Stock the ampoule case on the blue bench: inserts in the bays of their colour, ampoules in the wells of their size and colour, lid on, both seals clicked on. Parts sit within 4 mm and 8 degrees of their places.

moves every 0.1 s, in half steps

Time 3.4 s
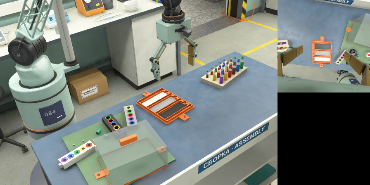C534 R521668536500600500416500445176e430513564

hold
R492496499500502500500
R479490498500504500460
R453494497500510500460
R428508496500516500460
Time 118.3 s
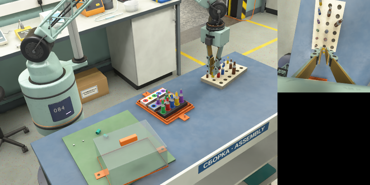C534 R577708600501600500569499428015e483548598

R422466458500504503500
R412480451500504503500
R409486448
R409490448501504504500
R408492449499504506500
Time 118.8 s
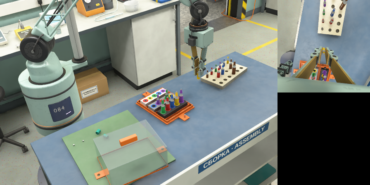C534 R554700587502600501566499425015e469532590

R408494449
R408496449498504504500
R409500448
R410502449499504506500
R420508455
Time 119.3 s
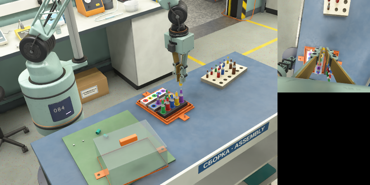C534 R531700574502600500564499424015e456521582

R430516462498502504500
R455524476
R479528488
R496526495
R500516500
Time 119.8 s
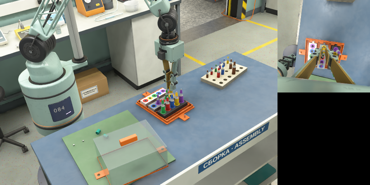C534 R518705567501600500563500423015e455521578

hold
R500502500
hold
hold
hold
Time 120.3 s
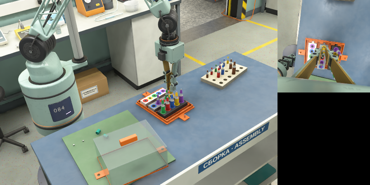C534 R518706567500600500563500423015e456522578

hold
R500504500
R499506498
R500510497
R500510500
R501512502
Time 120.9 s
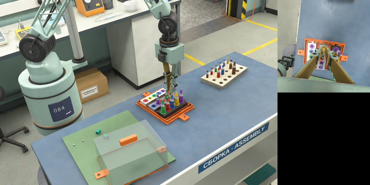C534 R518708567500600500563500423015e457523578

R500512500
R499514498
R500512500
R500510500
R500512500
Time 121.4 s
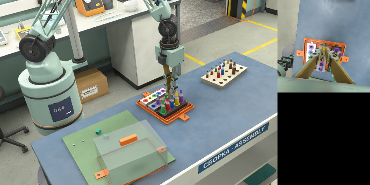C534 R518711567500600500563500423015e460525578

R500510500
R500510500
hold
hold
hold
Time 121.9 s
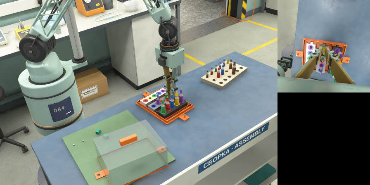C534 R518713567500600500563500423015e461526577

hold
R500500500500500500510
R500500500500500500508
hold
hold
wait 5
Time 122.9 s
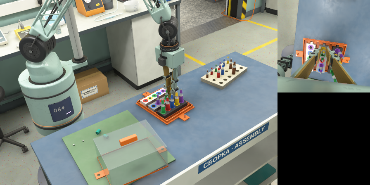C534 R518713567500600500563500423023e461526577

hold
R500498500
R500482500
R501464502
R508444507
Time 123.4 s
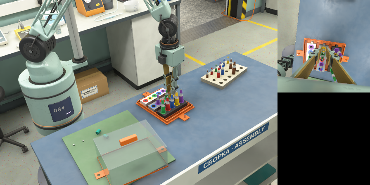C534 R518709567500600500563499423023e458524578

R519436513
R545440527
R571450539501498502500
R586466549501496502500
R589478554
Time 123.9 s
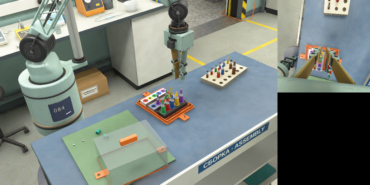C534 R532695575500600500564500423023e456521584

R590486555500498500500
R590490555502496499500
R592492554
R592492554502498496500
R593492556500496497500
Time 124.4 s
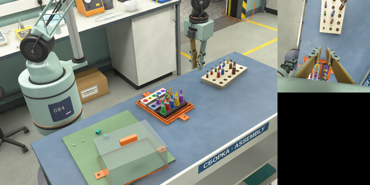C534 R554692588498600500566501425023e467530593

R590494555
R590496555502498496500
R589500554501498494500
R584504550501496494500
R575512544
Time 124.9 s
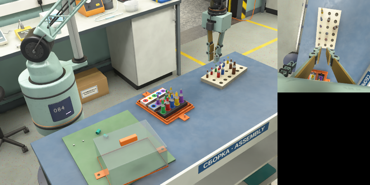C534 R578690603498600499568501427023e480544601

R550522528502498496500
R526528515
R508524504
R503514500
R499506498
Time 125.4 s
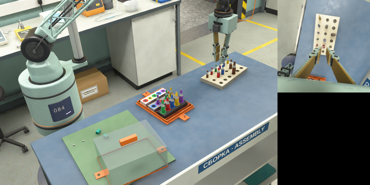C534 R587695608499600500569500428023e486551603

hold
hold
hold
hold
R500518500
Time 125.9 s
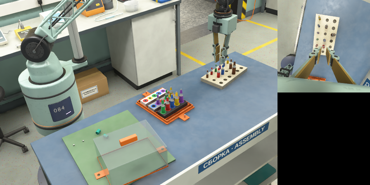C534 R587696608500600500569500428023e486551603

R500536500
R500562500
R500574500
R500568500
R500550500
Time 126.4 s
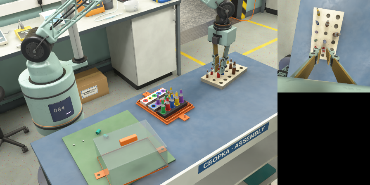C534 R587712608499600500569500428023e491558603

R500526500
R500514500
R500506500
R500502500
hold
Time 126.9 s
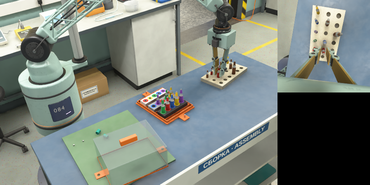C534 R587715608500600500569500428023e492560603

R500500500500500500489
R500500500
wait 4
R500500500500500500496
hold
hold
hold
R500482500
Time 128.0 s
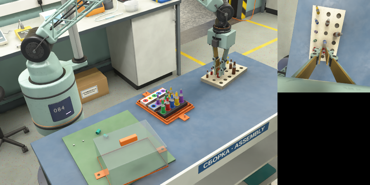C534 R587715608500600500569500428015e492560603

R499460498
R495432496
R487418492
R462424478
R437444462500502503500
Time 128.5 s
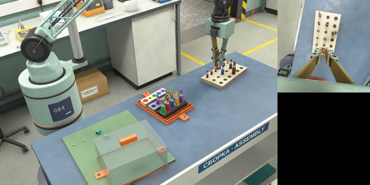C534 R585700607501600500569499428015e484549602

R420468449
R411484444500502503500
R409492440500504503500
R407492442
R407492442499502506500
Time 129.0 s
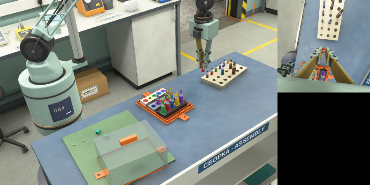C534 R560693591502600500567499426015e469532593

R407492442499502506500
R409492440499502506500
R407490442498504504500
R407492442
R407492442498502504500
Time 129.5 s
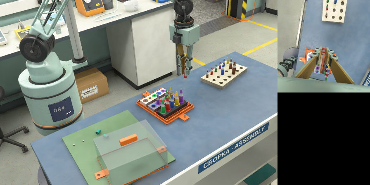C534 R538691577502600501565499424015e454519585

R409492440499502506500
R409492440499504506500
R411502444
R419516448498502504500
R443544463
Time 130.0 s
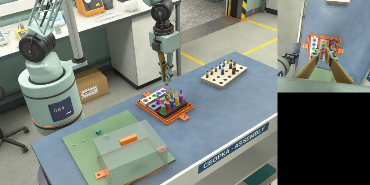C534 R511691560502600501563500423015e441512576

R466566478
R488570491
R496554498
R500532500
R500518500
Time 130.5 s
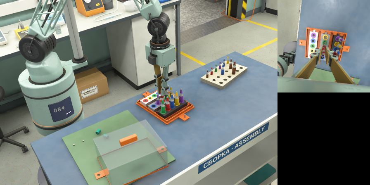C534 R507706557500600500563500423015e450519572

hold
hold
hold
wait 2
R500502500
R500506500
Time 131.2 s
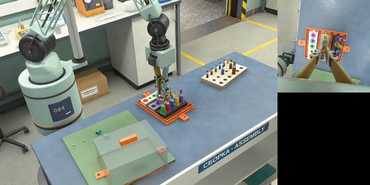C534 R507706557500600500563500423015e451519572

R499510498
R499512498
R500512500
R500512500
R500512500
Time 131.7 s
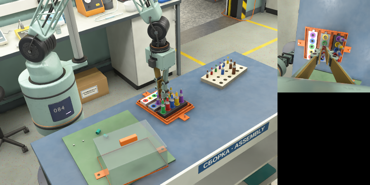C534 R507709557500600500563500423015e453521571

R500510500
R500510500
R502510499
R502512499
R500512500
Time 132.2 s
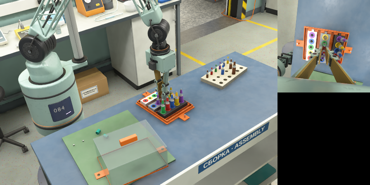C534 R507712557500600500563500423015e455523571

hold
R498504501
hold
hold
hold
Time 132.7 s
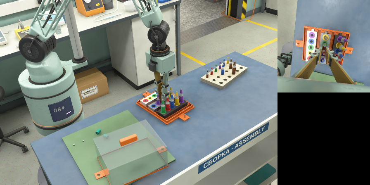C534 R507714557500600500563500423015e456523570

R500498500500500500510
R500498500500500500508
hold
hold
hold
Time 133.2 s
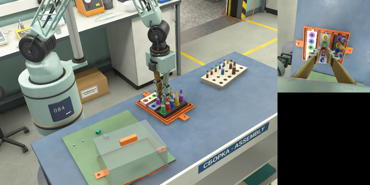C534 R507713557500600500563500423025e456523570

hold
R500492500
R500474500
R504450502
R513428508
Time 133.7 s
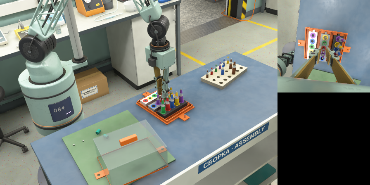C534 R507706558500600500563500423023e452520572

R533424521
R555436537
R576456549501498502500
R586470556
R590482558500498500500
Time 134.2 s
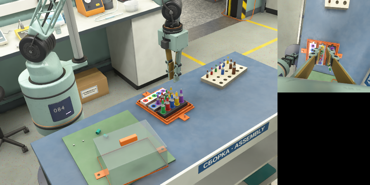C534 R525692569499600500564500423023e449516580

R590492561
R591496560502496499500
R591498560
R591498560502498496500
R590498561502498496500
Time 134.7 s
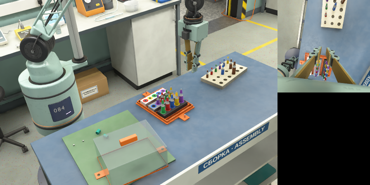C534 R546690583498600499566501424023e461525589

R591498560502498496500
R591500560502496496500
R591500560
R591498560
R591502560502498496500
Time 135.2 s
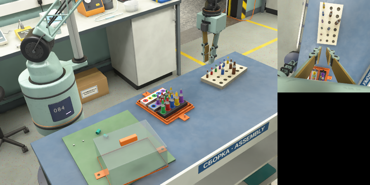C534 R573689601498600499567501426023e475538598

R591504560
R589508556501498494500
R582514554501498494500
R564522543
R541530525502498496500
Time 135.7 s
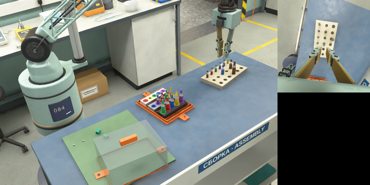C534 R593692614498600499569501427023e488554606

R517528510
R505520504
R500512500
hold
R500500500
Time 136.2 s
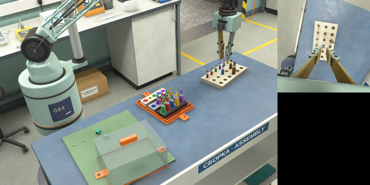C534 R594696615500600500569500428023e490557607

hold
hold
hold
R500516500
R498536501
R498562501
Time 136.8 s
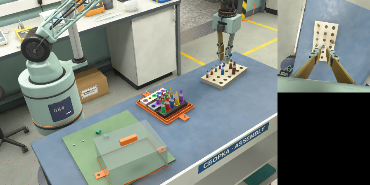C534 R594700615500600500569500428023e491558607

R500572503
R498566501
R498550501
R500528500
R502516499
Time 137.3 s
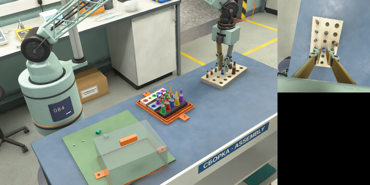C534 R594714615500600500569500428023e495566607

R500506500
hold
hold
R500500500500500500489
hold
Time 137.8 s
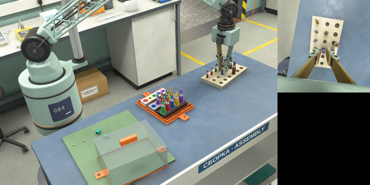C534 R594715615500600500569500428023e495566607

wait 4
R500500500500500500496
hold
hold
hold
R500480500
R500458500
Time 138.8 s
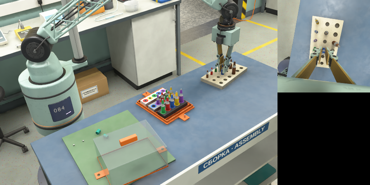C534 R594714615500600500569500428015e495565607

R499426498
R494412495
R474412482
R452434468
R427462452500502503500
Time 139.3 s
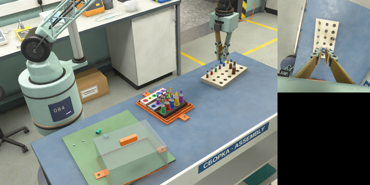C534 R590695613501600500569499428015e485551605

R412482441
R408494436500502503500
R406496437
R406496437499504506500
R406496437
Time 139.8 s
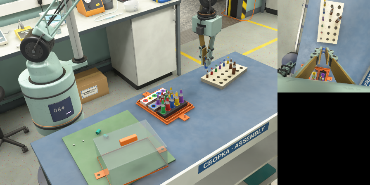C534 R567691597502600501568499427015e470533595

R406496437
R407496437498502504500
R408496436
R407496437498502504500
R408496436
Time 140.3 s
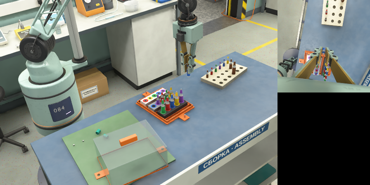C534 R542690580502600501566499425015e456521586

R408498436499502506500
R406498437499502506500
R406496437498502504500
R406496437498502504500
R408498436498504504500
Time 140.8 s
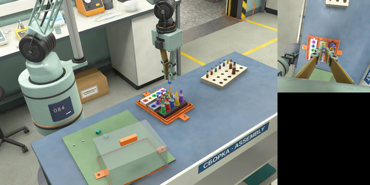C534 R514689561502600501565499424015e441512577

R411506436
R414516441
R438544456
R461568474496502505500
R486572488
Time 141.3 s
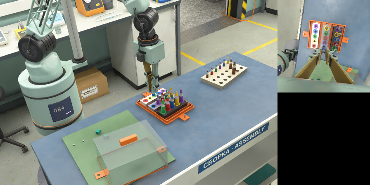C534 R495697548501600501563500422015e437511567

R496558498
R502536499
R500520500
hold
R500502500
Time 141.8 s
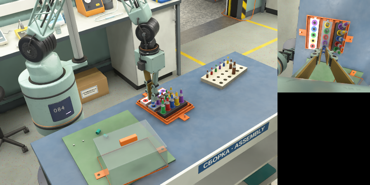C534 R495706548500600500563500422015e445516566

hold
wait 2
R500502500
R502506499
R502510499
R502510499
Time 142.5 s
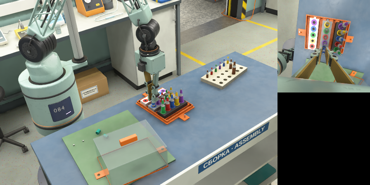C534 R495707548500600500563500422015e446517565

R500510500
R500510500
R500512500
R500514500
R500510500
